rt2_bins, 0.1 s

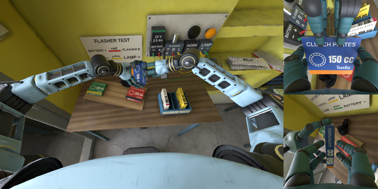R 509 -55 254, 35 71 -61, 36 -70 -61, 29, tips 18 -23 131, 19 22 131, -19 22 131, -19 -22 131. L 522 -15 230, 36 -70 -61, -87 0 -50, 112, tips 19 70 128, 19 -69 129, -19 -68 129, -19 70 128. Base. Head -4 56. Camera 125 -5 619, 55 -3 -83, -6 -100 0

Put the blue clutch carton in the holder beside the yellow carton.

0 128 128 128 128 128 128 211 128 128 128 128 128 128 128 128 128 128 128 128 128 128 128 128 128 128 9 128 128 128 128 128 128 128 128 128 128 128 128 128 128 128 128 128
